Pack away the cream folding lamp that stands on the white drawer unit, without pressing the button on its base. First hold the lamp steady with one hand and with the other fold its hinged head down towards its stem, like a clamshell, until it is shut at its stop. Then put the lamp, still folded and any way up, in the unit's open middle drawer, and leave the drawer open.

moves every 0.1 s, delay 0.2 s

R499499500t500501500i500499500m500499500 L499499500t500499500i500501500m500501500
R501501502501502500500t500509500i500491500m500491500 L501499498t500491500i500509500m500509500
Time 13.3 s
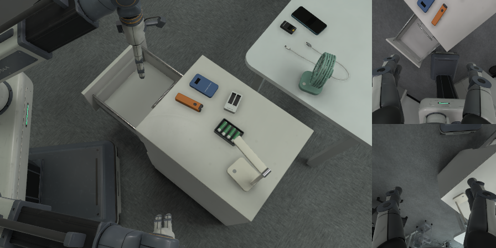C570 R490696242500600500490500599126t500425646i512574647m488574647e467644246 L470689375499600500509500400126t500575645i512426647m488426647e448637371

R505505504503506501500t500512500i500488500m500488500 L505499495500501499500t500488500i500512500m500512500
R510511507506512502500t500511500i500489500m500489500 L513500489500502497500t500489500i500511500m500511500
R515516510509518504500t500508499i500490499m500490499 L520500482499503494500t500491500i500511500m500511500
R518518512512523504500t500507500i500489500m500489500 L525500478499504493500t500493500i500511500m500511500
R519519513513525505500t500506500i500489500m500489500 L527501477499505492500t500494500i500511500m500511500
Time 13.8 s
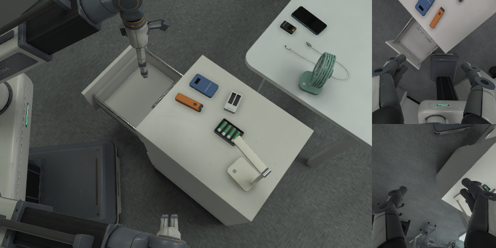C570 R494700245498600508506492600105t500438646i512560647m488560647e472647244 L475689371503600500507500400106t500562646i512439647m488439647e450637368

R519520513514526505500t500506500i500488500m500488500 L528501476499506492500t500494500i500511500m500511500
R519521513514526505500t500507500i500489500m500489500 L528501476498506491500t500494500i500511500m500511500
R518521513514526504500t500507500i500489500m500489500 L528501476498505491500t500493500i500511500m500511500
R518520514514525504500t500508500i500488500m500488500 L528502476499505491500t500492500i500512500m500512500
R518520514513525504500t500509500i500495500m500495500 L528502476499505492500t500491500i500510500m500510500
